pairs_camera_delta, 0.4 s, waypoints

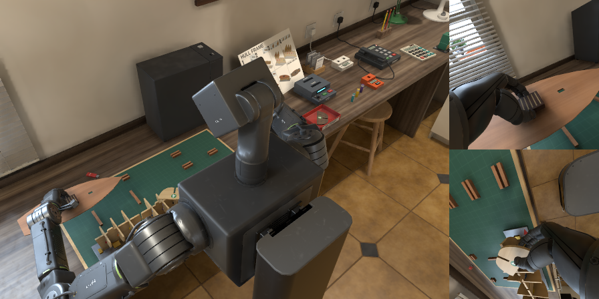R -143 172 1332, -92 -11 37, 15 79 60, 18, tips 13 24 104, 20 55 105, 5 55 105, -9 34 55, -18 33 50. L -525 176 1227, 16 32 93, 59 72 -35, 28, tips 13 -19 104, 19 -60 105, 6 -60 105, -8 -36 47, -18 -35 42. Base. Camera 1135, 0 -73 -68

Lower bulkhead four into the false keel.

R: position x=-8 y=-1 z=+3 grip=-2 thumb thumb_x=+0 thumb_y=+1 thumb_z=+0 index index_x=+0 index_y=-2 index_z=+0 middle middle_x=+0 middle_y=-1 middle_z=+0 ring ring_x=+0 ring_y=+0 ring_z=+0 little little_x=+0 little_y=+0 little_z=+1 | L: position x=+0 y=+0 z=+0 grip=-15 thumb thumb_x=+3 thumb_y=-25 thumb_z=-8 index index_x=-1 index_y=+15 index_z=-4 middle middle_x=-1 middle_y=+11 middle_z=-4 ring ring_x=+0 ring_y=+0 ring_z=+0 little little_x=+1 little_y=+1 little_z=+1 | base forward=+0 left=+0 turn_left=+0.0
